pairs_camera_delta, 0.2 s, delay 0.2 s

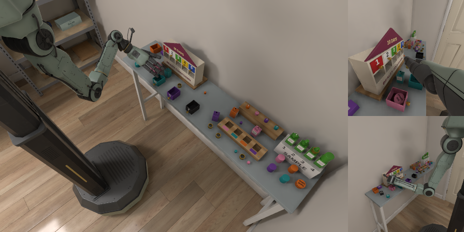R -140 -337 1334, 42 17 89, 66 62 -43, 32, tips 73 122 90, 34 170 118, 6 175 130, -22 164 126. Base. Camera 1008, -2 -55 -83

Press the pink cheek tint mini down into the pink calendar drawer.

position x=+0 y=+0 z=+0 grip=-32 thumb thumb_x=-30 thumb_y=-27 thumb_z=+23 index index_x=+3 index_y=-36 index_z=+26 middle middle_x=+2 middle_y=-129 middle_z=-49 ring ring_x=+9 ring_y=-120 ring_z=-50 | base forward=+0 left=+0 turn_left=+0.0
